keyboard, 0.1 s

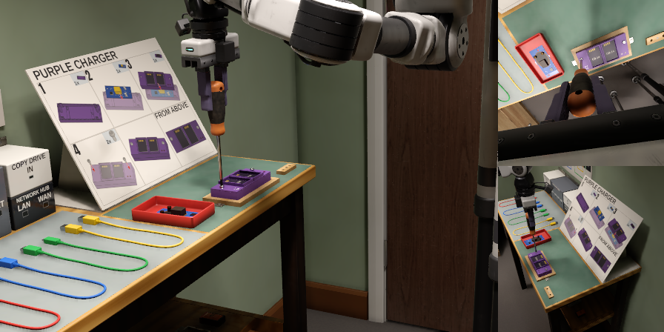R -80 324 1507, 0 100 1, 61 -1 79, 32. Camera 518, -1 29 96, 100 5 0

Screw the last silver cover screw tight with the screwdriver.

> d1 w1 e13 x10
